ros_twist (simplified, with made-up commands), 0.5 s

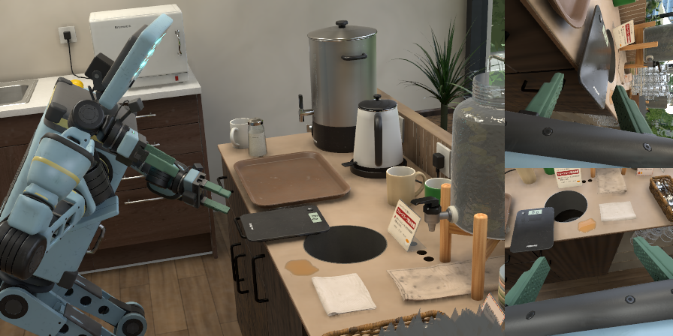R 278 -428 1144, 80 -10 -59, -1 -99 16, 110. L 429 -112 902, 79 -50 -34, 3 -52 85, 65. Camera 217 -1880 1665, 16 92 -35, 98 -19 -8

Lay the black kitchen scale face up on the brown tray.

right_twist: {linear: {x: 0.000, y: 0.000, z: 0.000}, angular: {x: 0.00, y: 0.00, z: 0.00}}
right_gripper: {position: 0.110}
left_twist: {linear: {x: -0.022, y: -0.123, z: -0.064}, angular: {x: -0.90, y: -0.23, z: 0.56}}
left_gripper: {position: 0.065}
